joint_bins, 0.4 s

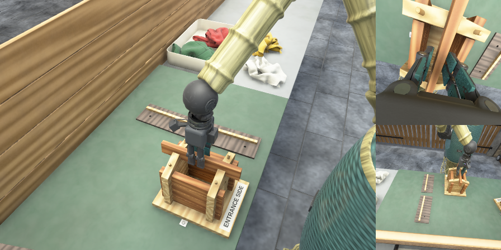R joints 144 12 47 123 -47 -49 62, 530 42 209, 0 -1 -100, 19 -98 1, 31. Torso joints 613. Base. Camera 231 499 880, 42 -57 -70, -81 -59 -1

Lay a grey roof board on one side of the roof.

132 131 130 127 133 122 124 72 128 128 128 128
